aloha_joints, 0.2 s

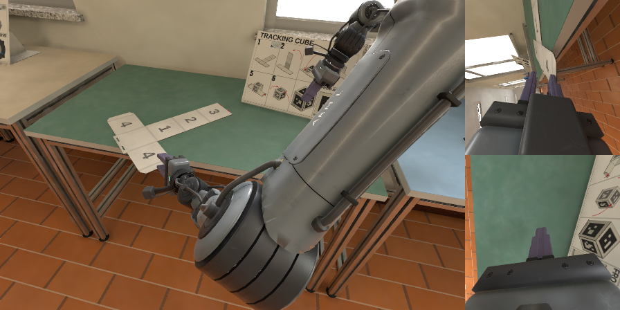R joints 55 23 -68 88 -68 -27 -108, 504 3 137, 17 37 -91, 91 -41 0, 0. L joints -17 47 -27 80 38 0 -51, 458 525 39, 95 23 -23, -28 22 -93, 26. Torso joints 493. Base. Camera -107 560 535, 69 -32 -65, -39 -92 4
[-0.292, 0.817, -0.468, 1.391, 0.660, 0.007, -0.882, 0.28, 0.964, 0.397, -1.194, 1.544, -1.195, -0.472, -1.890, 0.00, 0.493, 0.000, 0.000, 0.000]

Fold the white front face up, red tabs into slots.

[-0.254, 0.637, -0.417, 1.152, 0.772, 0.313, -0.688, 0.28, 0.964, 0.396, -1.195, 1.543, -1.194, -0.473, -1.891, 0.00, 0.493, 0.000, 0.000, 0.000]
